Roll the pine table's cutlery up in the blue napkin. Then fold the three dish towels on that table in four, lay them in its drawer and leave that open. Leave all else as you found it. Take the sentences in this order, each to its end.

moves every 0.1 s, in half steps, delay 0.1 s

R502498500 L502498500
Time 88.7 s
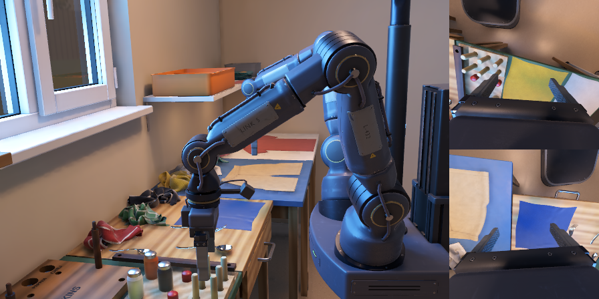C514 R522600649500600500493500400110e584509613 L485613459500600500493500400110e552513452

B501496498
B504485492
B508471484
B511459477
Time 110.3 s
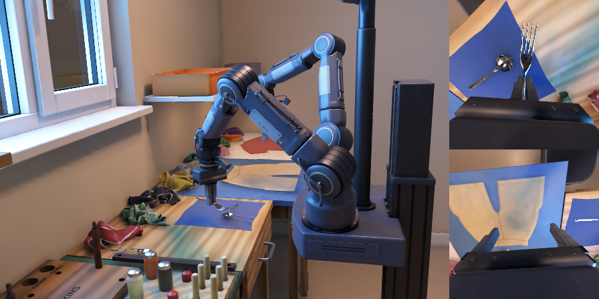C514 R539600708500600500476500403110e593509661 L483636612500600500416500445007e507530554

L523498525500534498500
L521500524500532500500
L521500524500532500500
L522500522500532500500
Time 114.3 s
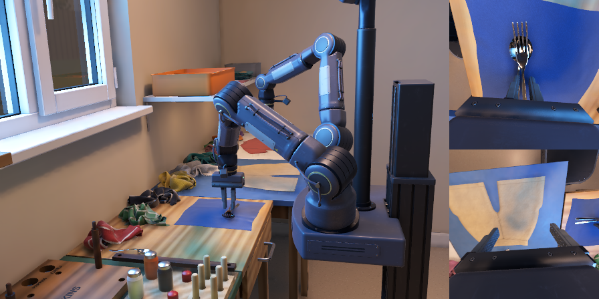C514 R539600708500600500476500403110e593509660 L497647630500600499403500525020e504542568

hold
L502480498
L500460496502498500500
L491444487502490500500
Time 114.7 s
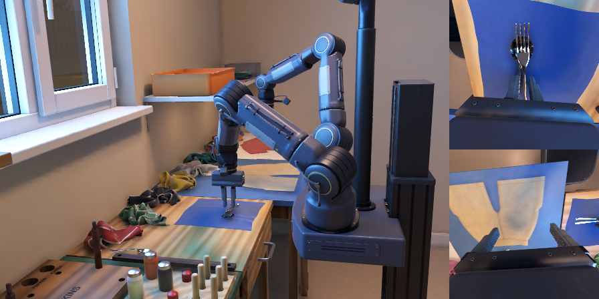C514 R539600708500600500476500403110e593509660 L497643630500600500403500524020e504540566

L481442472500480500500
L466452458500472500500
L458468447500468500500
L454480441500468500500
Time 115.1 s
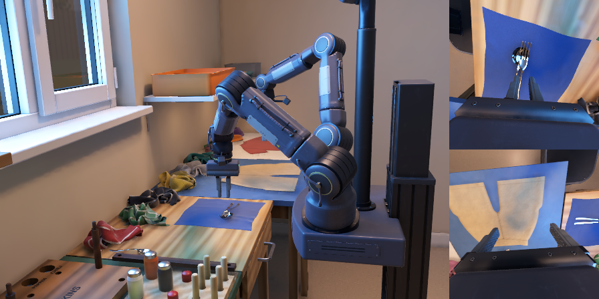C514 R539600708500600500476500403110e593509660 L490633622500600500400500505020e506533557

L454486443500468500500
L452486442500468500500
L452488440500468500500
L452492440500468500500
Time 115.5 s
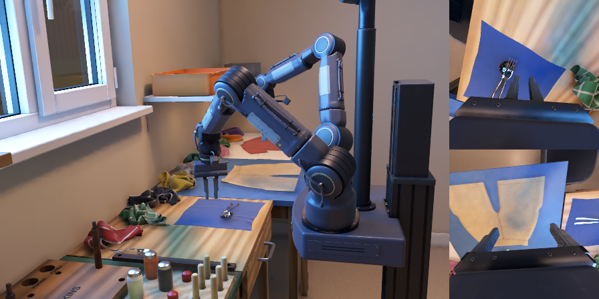C514 R539600708500600500476500403110e593509660 L479631610500600500402500481020e505530548

L450494440500466500500
L450494440500466500500
L450494440500468500500
L448496442500468500500
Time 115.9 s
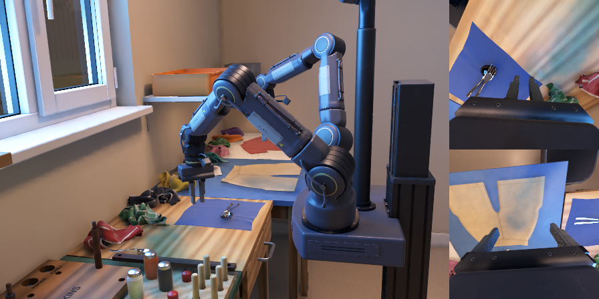C514 R539600708500600500476500403110e593509660 L468630597500600500410500457020e504529541

L446498442500468500500
L446500444500468500500
L444502444500466500503
L442504443500466500500
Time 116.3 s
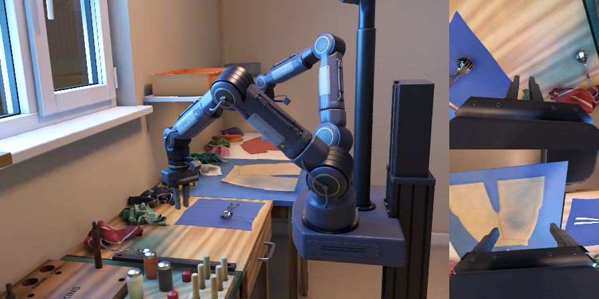C514 R539600708500600500476500403110e593509660 L456630585500600500423501436020e502531536

L442504443500468500504
L440504443500468502500
L440506443500468502506e480526482
L440508445500468500500
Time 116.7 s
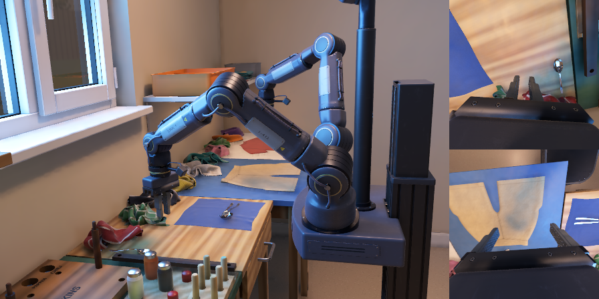C514 R539600708500600500476500403110e593509660 L443631573500600500441500419020e499535532

L438510443500468500508
L440512445500468502500
L441518447500468502500
L449532454500470500500
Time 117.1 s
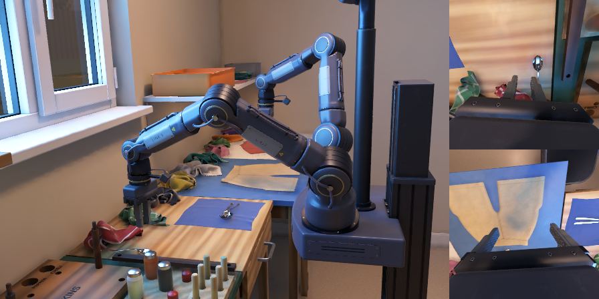C514 R539600708500600500476500403110e593509660 L429634561500600500463500407028e493543530

L458546465500476500500
L474548479500484500500
L491540491500492502500
L498522498
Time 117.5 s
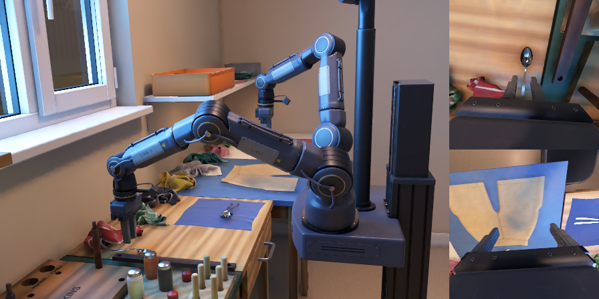C514 R539600708500600500476500403110e593509660 L423644556500600500475500403028e489552531

L500508498
hold
hold
L502504498
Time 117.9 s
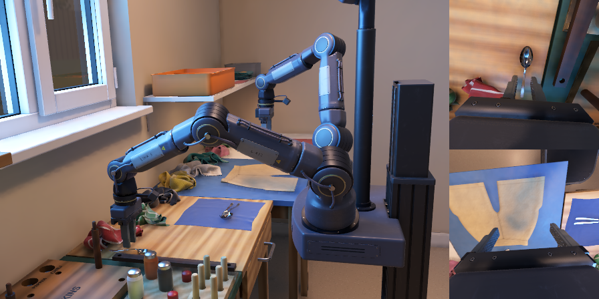C514 R539600708500600500476500403110e593509660 L422645556500600500476500403028e489552531

L502510498
L502518498
L502524498
L502520498
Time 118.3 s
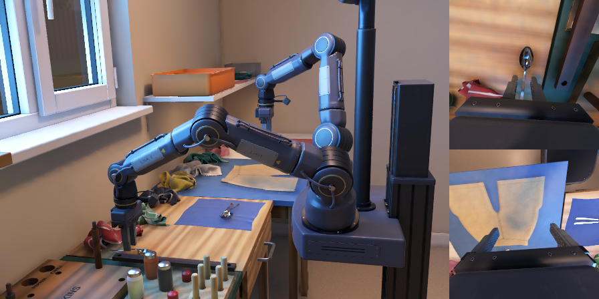C514 R539600708500600500476500403110e593509660 L422649556500600500475500403028e488554531

L502514498
hold
hold
hold
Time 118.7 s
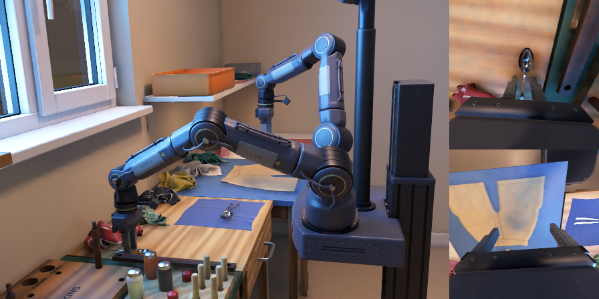C514 R539600708500600500476500403110e593509660 L423651556500600500476500403028e487555531

L502498500500500500492
hold
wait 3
L500500500500500500492
hold
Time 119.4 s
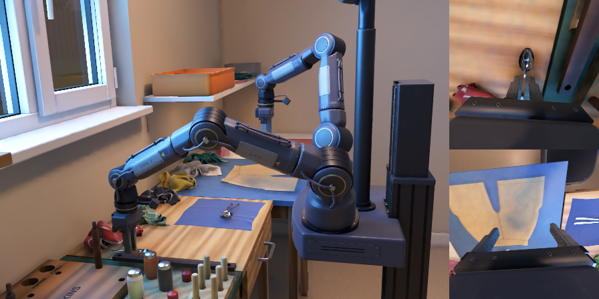C514 R539600708500600500476500403110e593509660 L423651556500600500476500403013e487555531

L502498498500500500495
hold
L502498498500500500497
hold
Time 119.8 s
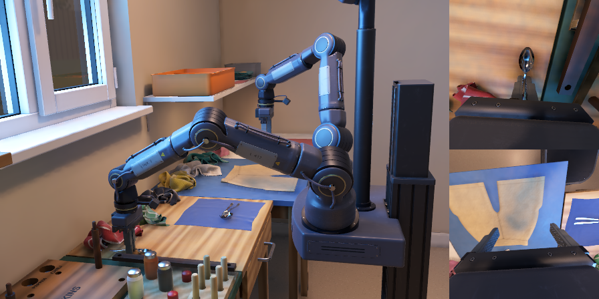C514 R539600708500600500476500403110e593509660 L423651556500600500476500403005e487555531

hold
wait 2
L502480500500502500500
L502458502500504500500
L507438507500510500500
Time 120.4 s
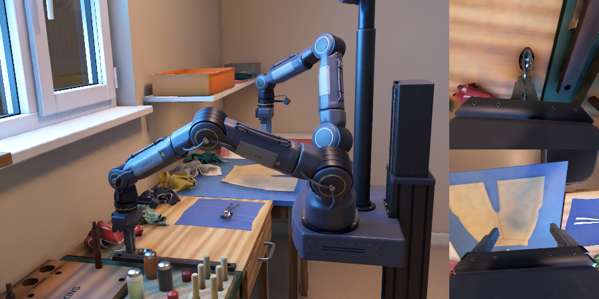C514 R539600708500600500476500403110e593509660 L423649556500600500475500403005e488553531

L517430514500516500500
L533440530500524500500
L550460544500530500500
L559474553500532500500
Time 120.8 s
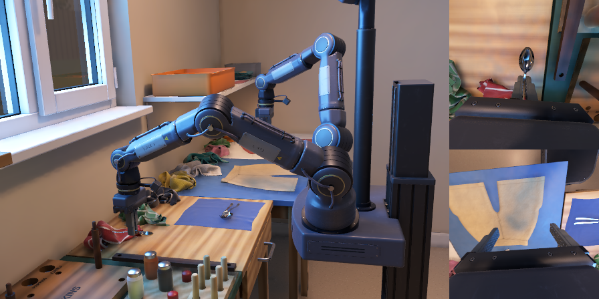C514 R539600708500600500476500403110e593509660 L428636561500600500461500408005e493543531

L562480557500532500500
L562486557500532500500
L566488558500532498500
L564490557500532498500
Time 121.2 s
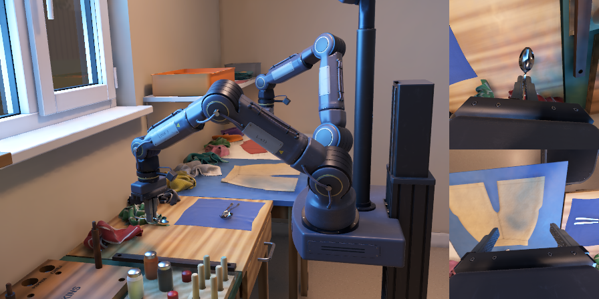C514 R539600708500600500476500403110e593509660 L441632574500600500440500420005e498536534

L566492560500532500500e513484511
L566492562502534500500e511486513
L562494559502532500500
L562496561500532500500
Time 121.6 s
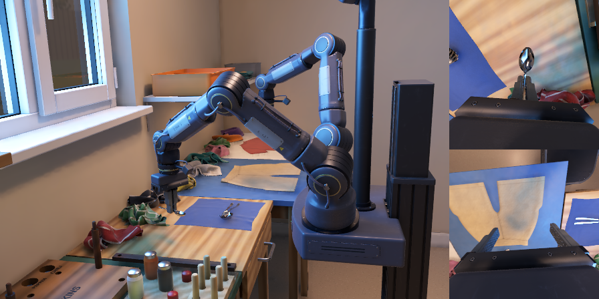C514 R539600708500600500476500403110e593509660 L455631587500600500422500438005e501532538

L560498559500532500500
L560500561500532498500
L560500563500532498500
L557502565500530500500
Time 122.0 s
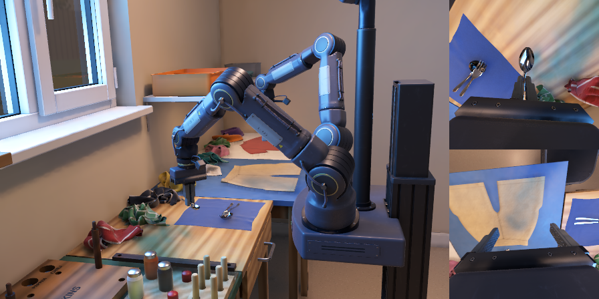C514 R539600708500600500476500403110e593509660 L468631601500600500409500458005e503531545

L559504565502530500500
L559506565502530500500
L555506564500530500500
L555508566500530500500
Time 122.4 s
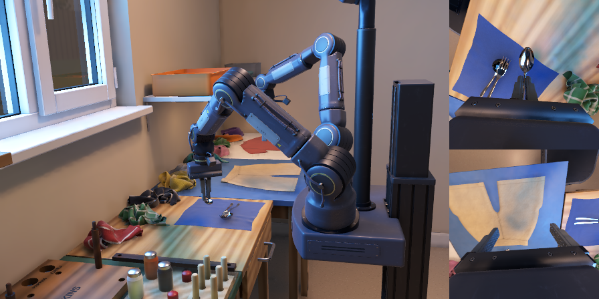C514 R539600708500600500476500403110e593509660 L481632615500600500402500480005e505533554

L555510564500530500500
L556514562502532500500
L550518558502532500500
L543522549500532500500
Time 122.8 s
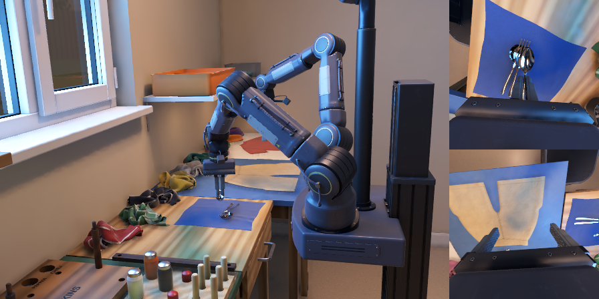C514 R539600708500600500476500403110e593509660 L494636631500600500400500507005e507537565

L536524540500530500500
L525530525502524500500
L515534514502516500500
L506522505500508500500
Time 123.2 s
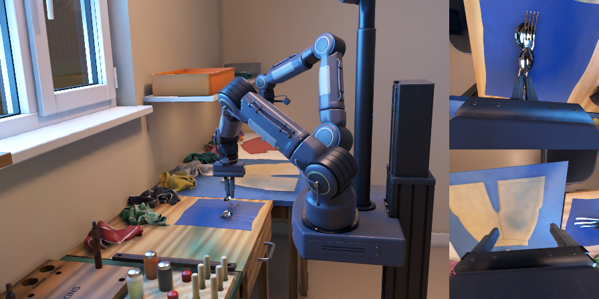C514 R539600708500600500476500403110e593509660 L499642637500600500403500525005e507542572

hold
hold
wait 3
L502500498
L502502498
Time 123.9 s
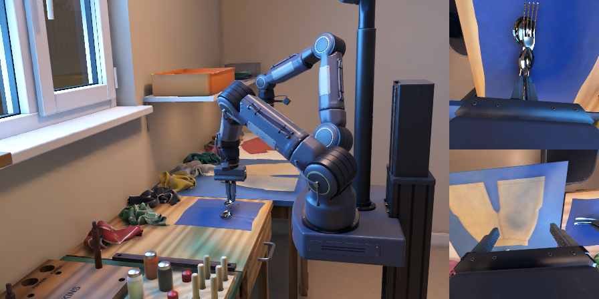C514 R539600708500600500476500403110e593509660 L499643638500600500404500527005e506542572

L500506498
L500508496
L500508496
L502508498
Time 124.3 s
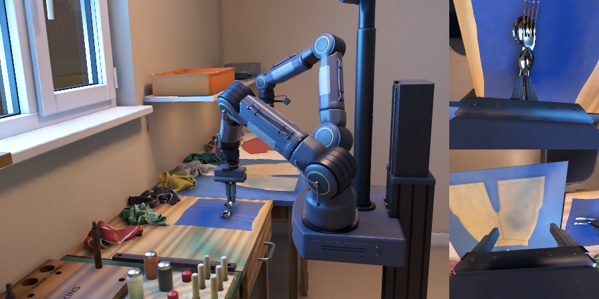C514 R539600708500600500476500403110e593509660 L499645638500600500404500527005e506543573

L502508498
L500508498e494510501
L500510498e494510501
L500508498e496506502
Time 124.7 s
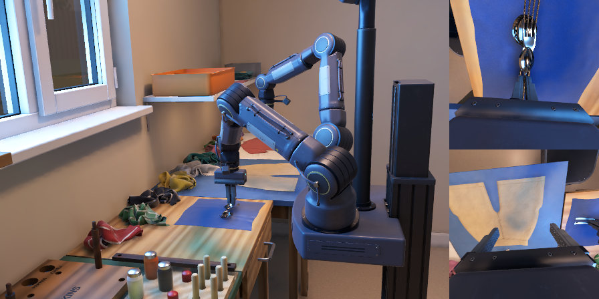C514 R539600708500600500476500403110e593509660 L499647638500600500404500526005e505545573

L502498498
L500494498
hold
hold
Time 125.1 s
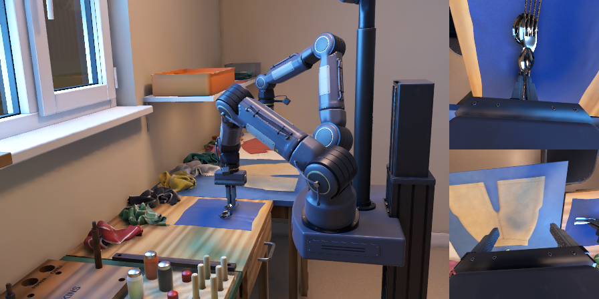C514 R539600708500600500476500403110e593509661 L499647638500600500404500527005e505545573

L502498498
hold
L502498498500500502513
hold
L500496498
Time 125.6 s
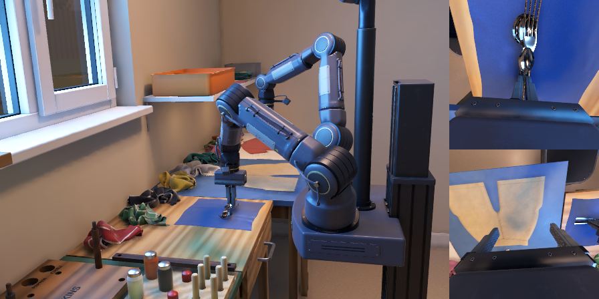C514 R539600708500600500476500403110e593509660 L499647638499600500404500526010e506544573

hold
hold
hold
R499504490500494500495 L502484496502498500500
R498510480500486500486 L503466494
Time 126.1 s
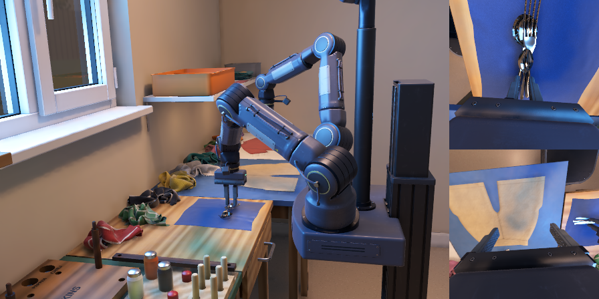C514 R539600708500600500476500403110e593509660 L499647638500600500404500526018e506543573

R496516467500476500500 L503454492500498500500
R492520459500470500488 L503450492500498498500
R491522455500468500500 L505464489500498498500
R491522453500466500493 L504482484
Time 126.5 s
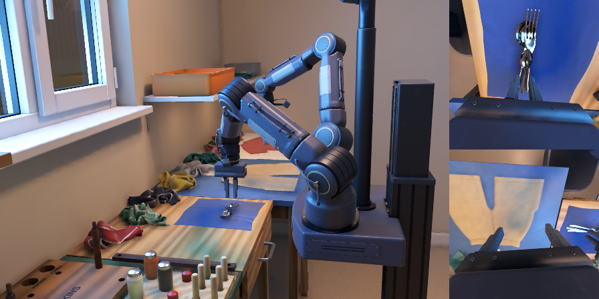C514 R538604701500600500495500400088e594508660 L500637637500600501403500525018e507538568

R491524455500468500500 L506492481
R489524453500468500493 L509494477500500500503
R489524451500468500500 L509494473
R489524451500468502493 L509494469500500500505
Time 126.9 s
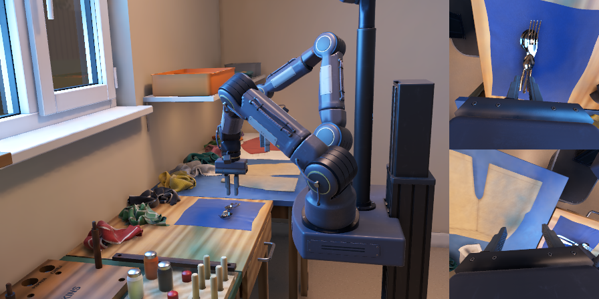C514 R535610691500600500520500402074e593508660 L501636632500600500403500524019e507535565

R489524451500466502500 L512496467
R489524451500466500493 L514496465
R487524450500468500500 L514496463
R487526450500468500494 L512496461500500500504
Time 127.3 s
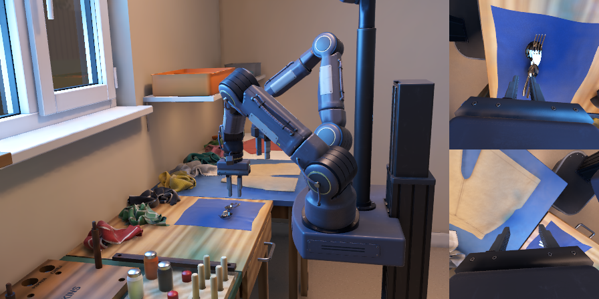C514 R532616681500600500544500410060e591509661 L503635625500600500403500524023e508532560

R490526449500468500500 L512496461
R488526448500468500494 L514496463
R488528448500468500500 L514498465
R490530449500466500494 L514500465
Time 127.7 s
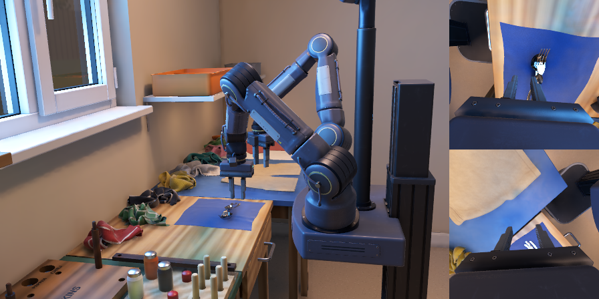C514 R529622670500600500564500423048e585510663 L506634618500600500403500524027e510528555

R489528451500468502500 L512498467
R489528451500468502495 L511498471
R490528449500468500500 L511504471
R488526448500468500494 L511508471
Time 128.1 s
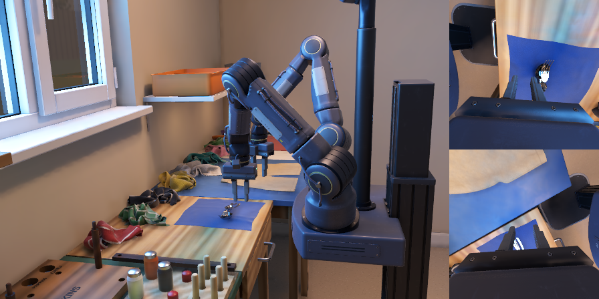C514 R526629659500600500581500442037e577512666 L508635611500600500403500524027e511525550

R490526449500468500500 L509512473
R490532449500468500497 L509516473
R488542448500468500500 L511526473
R489548453500472500500 L513532475
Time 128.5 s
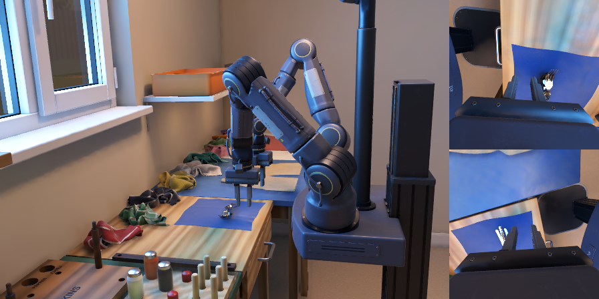C514 R523637646500600500594500466028e565515666 L510639604500600500403500524027e511525549

R494548467500482502500 L510534485
R498540482500490502500 L507532493
R501522492 L504520496
R502506496
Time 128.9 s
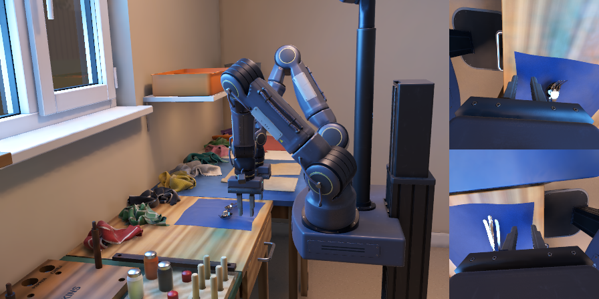C514 R522645642500600500597500475028e555519665 L512645602500600500403500524027e510527552

R502500498500500500500 L502500498
hold
hold
hold
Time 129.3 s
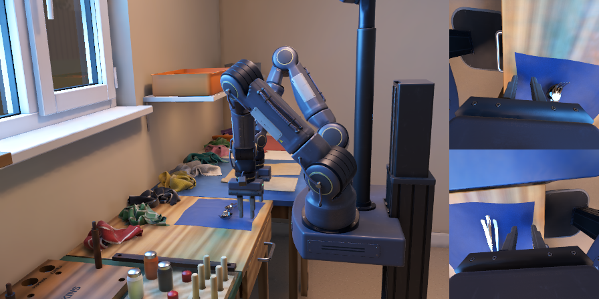C514 R522646642500600500597500476028e554520665 L512646602500600500403500524027e510527552

hold
hold
R502496498
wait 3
R500502500 L500502498
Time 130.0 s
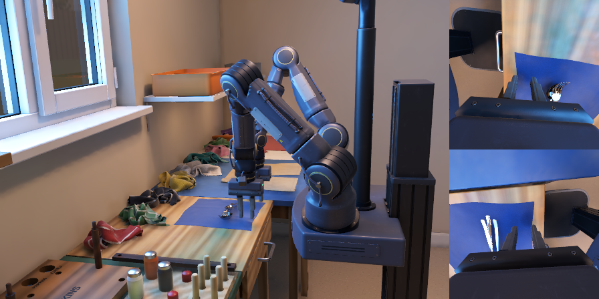C514 R522645642500600500597500476028e555519665 L512646602500600500403500524027e510527552

R502508500 L500506498
R502512498 L500512498
R504516498 L500514500
R502516498 L502514500500500502500
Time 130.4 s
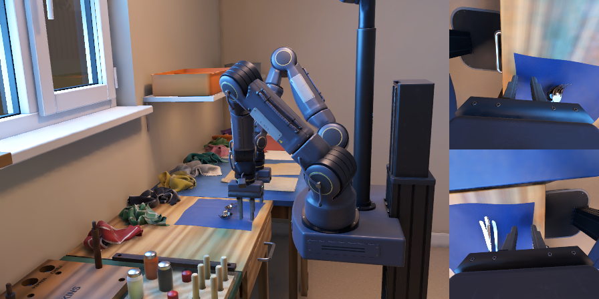C514 R522648642500600500597500476028e552521665 L511648602500600500403500524027e509528553

R502514498 L502514498
R502512500 L502512498
R502508500 L500508500
R500504498
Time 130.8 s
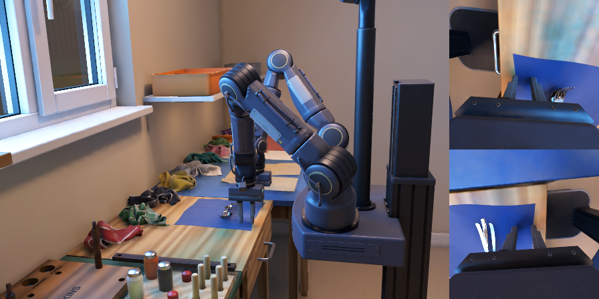C514 R523651642500600500597500475028e549522665 L511651602500600500403500524027e508529556

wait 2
R502498500
L502500498
R502502498 L502502498
R502504498 L500504498
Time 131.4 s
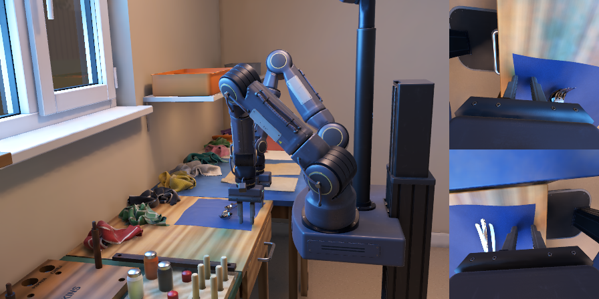C514 R523651642500600500597500475028e549522664 L512651602500600500403500524027e508530556

R502504498 L500504498
L500504498
R502504500
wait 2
R502502498500500500493 L500504498500500500495
hold
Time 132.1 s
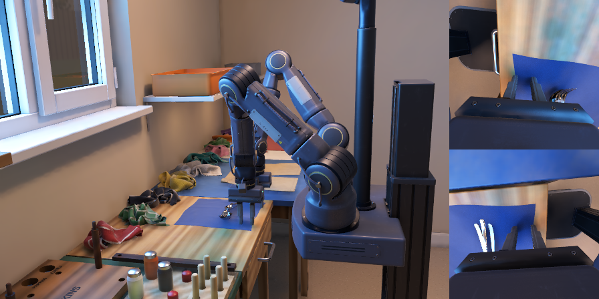C514 R523652642500600500597500476028e548523665 L511652602500600500403500525027e508530556

hold
L502502498
R500502500500500500497 L502502498500500502496
hold
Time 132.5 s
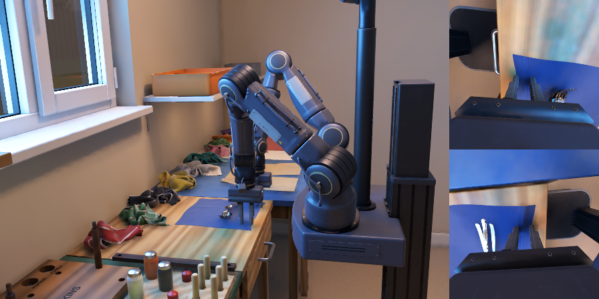C514 R523652642500600500597500476019e548523665 L512652602500600500403500524019e508530556

R502502500500500500496 L500504498500500500495
hold
R502504500500500500495 L500504498500500500496
hold
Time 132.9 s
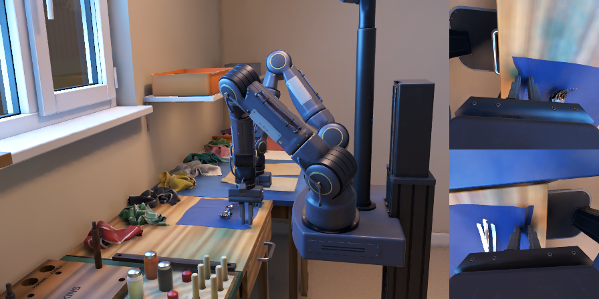C514 R523652642500600500597500476011e548523665 L512652603500600500403500525012e508530556

R502502500500500500495 L500502498500500500494
R502502500502500500495 L500504498500500500494
hold
R502504500
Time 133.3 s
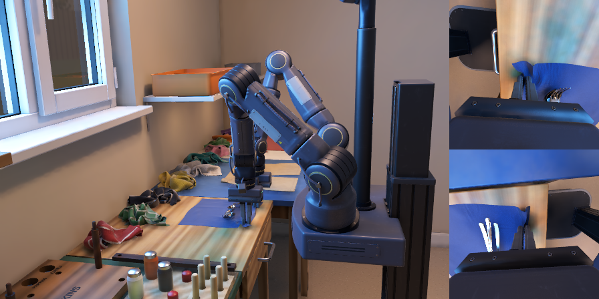C514 R523652642500600500597500476003e548523664 L511652603500600501403500525006e508530556

hold
R502502500
hold
hold
L502502496
R502504500
L500504496
R502502500
hold
hold
hold
R502504500
hold
R502502500
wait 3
R502504500
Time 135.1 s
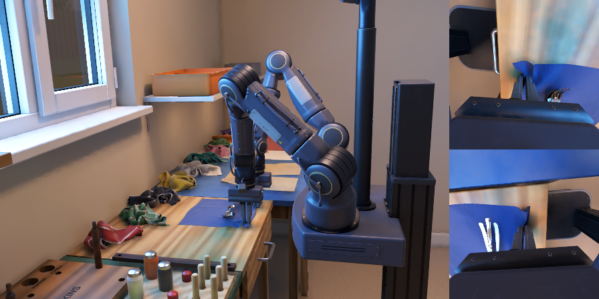C514 R523652642500600500597500476003e548523664 L511652603500600501403500525006e508530556

hold
hold
R502502500
hold
hold
hold
hold
R502504500
hold
hold
R502502500
hold
hold
hold
R502504500
hold
hold
R502502500
hold
hold
hold
R502504500
hold
hold
R502502500
hold
hold
hold
R502504500
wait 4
